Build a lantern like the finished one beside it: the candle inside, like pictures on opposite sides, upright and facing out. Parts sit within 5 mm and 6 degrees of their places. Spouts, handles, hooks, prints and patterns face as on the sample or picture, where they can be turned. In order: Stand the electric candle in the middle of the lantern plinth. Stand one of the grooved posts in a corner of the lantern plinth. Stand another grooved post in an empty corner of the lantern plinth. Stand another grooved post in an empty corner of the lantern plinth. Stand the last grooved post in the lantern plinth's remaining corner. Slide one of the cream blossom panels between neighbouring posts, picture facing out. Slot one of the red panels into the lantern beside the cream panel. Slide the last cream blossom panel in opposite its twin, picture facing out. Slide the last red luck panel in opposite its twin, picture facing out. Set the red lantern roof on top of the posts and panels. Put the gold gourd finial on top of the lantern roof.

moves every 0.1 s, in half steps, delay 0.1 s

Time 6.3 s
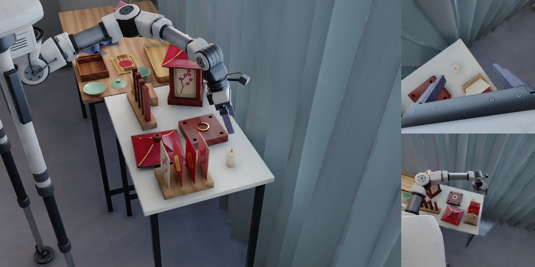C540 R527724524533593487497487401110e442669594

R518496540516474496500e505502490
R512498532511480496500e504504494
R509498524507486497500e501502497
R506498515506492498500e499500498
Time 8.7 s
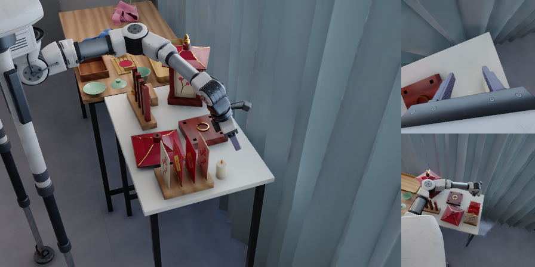C540 R532754535537593508521500402063e446684592

R496498495501498502500
R492498490498494507500
R486494482495490515500
R479494474495486521500
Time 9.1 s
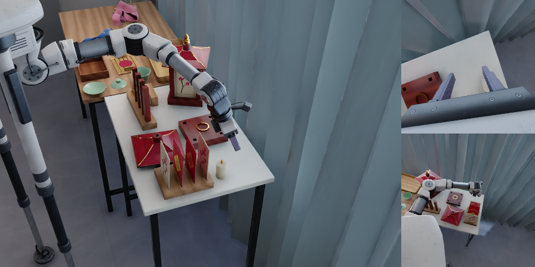C540 R531753534533594508524500403063e446684591

R474492467494484524500
R474492465492482524500
R474496467490482525500
R474498467490482525500
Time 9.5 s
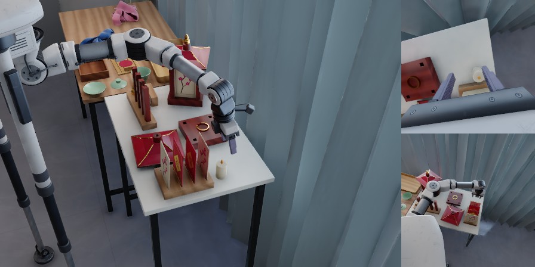C540 R526752526515599506536500407063e449685583

R478504472491486521500
R486510480492490514500
R492518490497494508500
R497524497
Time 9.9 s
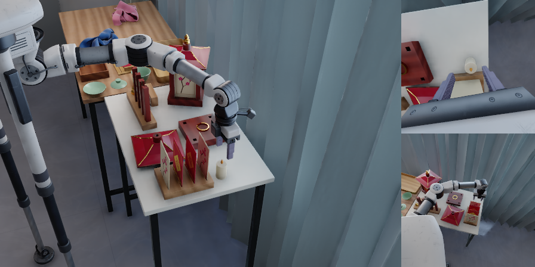C540 R522753521501600500545500411063e450687577

R500516500
hold
R500500500
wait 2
R499500496498506501500
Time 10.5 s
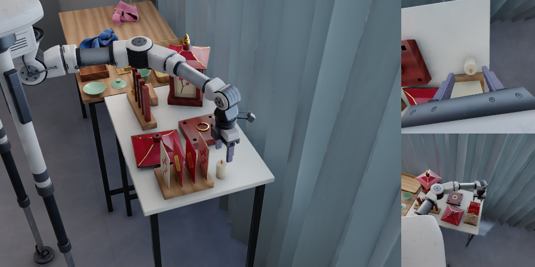C540 R521756521500600501545500411063e450689577

R495502493497510503500
R494514490497514503500
R493530488499516503500
R495546493499510503500
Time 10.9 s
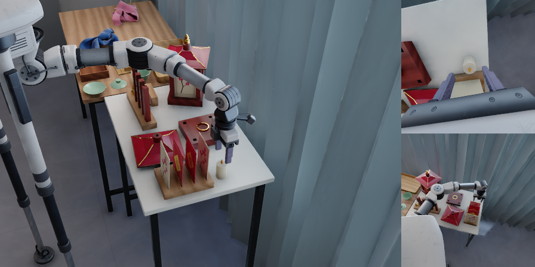C540 R520757520499600499539499408063e451690576

R499554498
R501558502
R500556500
R500548500
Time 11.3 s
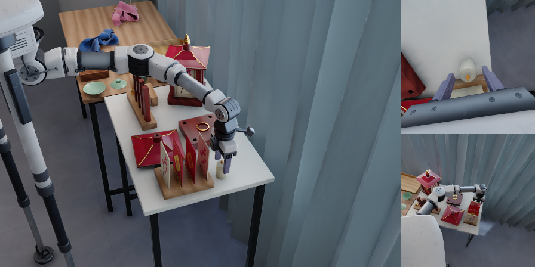C540 R520768519497600498535499406063e451696575

R500536500
R500520500
hold
hold
